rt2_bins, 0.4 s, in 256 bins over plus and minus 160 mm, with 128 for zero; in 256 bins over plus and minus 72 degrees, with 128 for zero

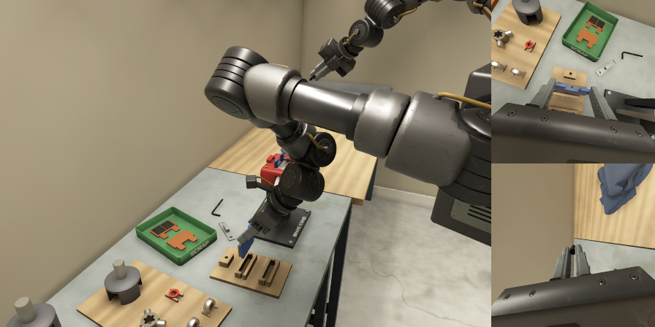R 676 -195 411, 75 5 -66, -57 -48 -67, 11. L 495 287 137, 56 26 -78, 42 -91 0, 63. Base. Camera -22 751 687, 66 -59 -46, -68 -74 -3

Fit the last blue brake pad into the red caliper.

0 128 128 128 128 128 128 255 134 99 196 128 127 127 131 128 128 128
